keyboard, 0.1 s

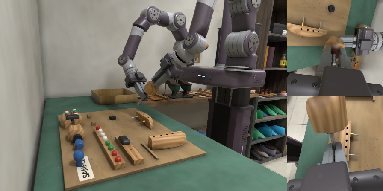R 9 174 858, 46 71 -54, -76 0 -65, 7. L 60 93 791, -56 69 47, -31 -69 65, 19. Base. Camera 298, 1 19 98, 100 -3 0

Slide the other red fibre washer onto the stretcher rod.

R> x7 L> d1 f1 w2 x19
